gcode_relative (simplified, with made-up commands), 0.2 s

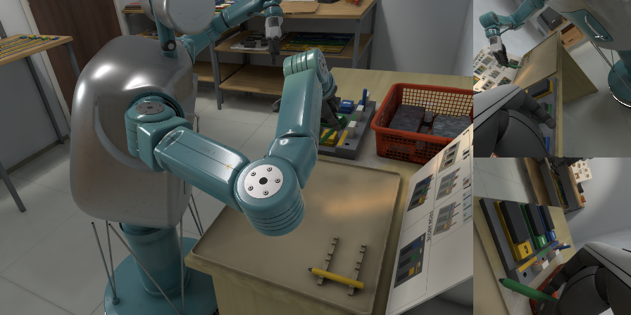R 549 -125 904, 42 -4 -90, 26 96 8, 1, tips 15 35 124, 16 57 125, 6 45 63. L 467 387 914, 1 0 -100, 3 100 0, 29, tips 15 -16 124, 15 -77 126, 6 -43 74. Base. Camera 309 -879 1317, -1 84 -54, 99 -5 -9

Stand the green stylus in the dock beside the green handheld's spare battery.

T1 G91 G1 X19.3 Y41.8 Z4.6 A-2.3 B-7.6 C1.8 S0.4
T2 G91 G1 X0.0 Y0.0 Z0.0 A0.0 B0.0 C0.0 S29.5
